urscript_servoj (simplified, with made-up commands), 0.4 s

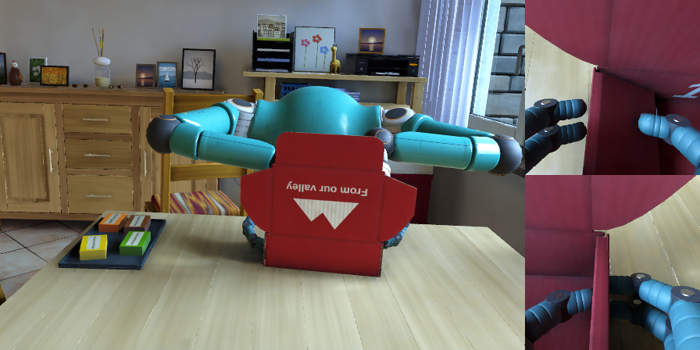R joints 113 51 -81 118 -143 91 -1, 597 -75 28, 75 -8 -65, 3 -99 16, 5, tips 0 -22 129, 12 1 131, -12 -1 129. L joints 101 67 -60 122 -127 85 -10, 585 146 52, 62 -3 -79, 1 -100 5, 44, tips 0 31 130, 12 -30 131, -12 -30 131. Torso joints 310. Base. Camera 1553 61 422, -96 -14 -24, -15 99 3
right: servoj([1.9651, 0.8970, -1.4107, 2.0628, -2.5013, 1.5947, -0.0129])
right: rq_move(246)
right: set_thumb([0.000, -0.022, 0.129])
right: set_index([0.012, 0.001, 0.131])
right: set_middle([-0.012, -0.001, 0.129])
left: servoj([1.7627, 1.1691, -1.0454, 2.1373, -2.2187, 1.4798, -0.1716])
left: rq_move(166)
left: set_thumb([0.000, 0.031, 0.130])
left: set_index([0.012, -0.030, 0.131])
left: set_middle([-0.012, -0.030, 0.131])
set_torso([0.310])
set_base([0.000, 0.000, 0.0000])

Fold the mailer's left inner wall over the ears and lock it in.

right: servoj([1.9556, 0.8856, -1.4340, 2.0586, -2.5355, 1.6029, -0.0042])
right: rq_move(254)
right: set_thumb([0.000, -0.006, 0.120])
right: set_index([0.012, -0.013, 0.122])
right: set_middle([-0.012, -0.012, 0.122])
left: servoj([1.7541, 1.1692, -1.0556, 2.1349, -2.2393, 1.4754, -0.1755])
left: rq_move(178)
left: set_thumb([0.000, 0.030, 0.130])
left: set_index([0.012, -0.023, 0.131])
left: set_middle([-0.012, -0.026, 0.131])
set_base([0.000, 0.000, 0.0002])
